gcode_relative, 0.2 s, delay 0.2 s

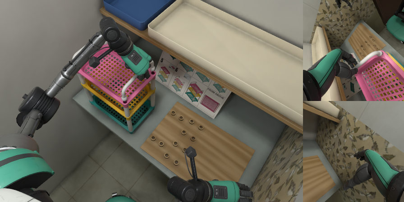R 421 -167 322, 30 -18 -94, 56 -76 33, 96, tips 15 -12 123, 21 106 124, 4 106 125, -13 107 122, -28 104 102. L 506 314 415, 26 26 -93, -11 97 23, 6, tips 14 -37 124, 23 -58 126, 6 -56 125, -10 -42 56, -22 -42 51. Camera 170 -72 1094, 36 34 -87, 68 -73 0

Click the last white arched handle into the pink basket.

T2 G91 G1 X0.0 Y0.0 Z0.0 A0.0 B0.0 C0.0 S0.0
